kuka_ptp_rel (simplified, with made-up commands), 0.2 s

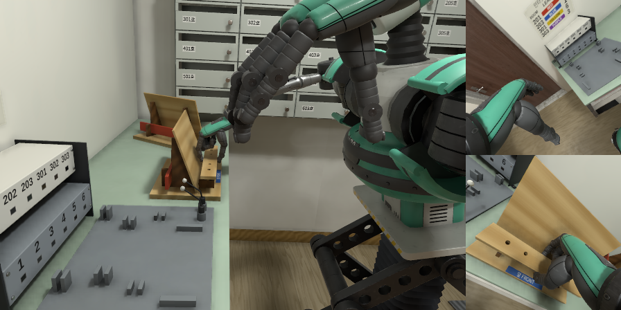R joints 80 98 -82 131 56 -47 45, 453 -343 74, 3 -1 -100, 100 3 3, 24, tips 15 20 124, 15 73 125, 6 45 63, -10 42 56, -22 42 51. L joints 104 108 -41 134 108 -94 32, 315 344 355, -1 0 -100, -100 -1 1, 96, tips 15 12 123, 21 -106 124, 4 -106 125, -13 -107 122, -28 -104 102. Torso joints 178. Base. Camera 382 631 423, 0 -95 -32, -100 -2 5

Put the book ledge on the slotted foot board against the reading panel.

R: PTP_REL {A1 -0.65, A2 -0.69, A3 -0.63, A4 -0.65, A5 -1.09, A6 0.63, A7 1.26}
R: GRIP(9.0)
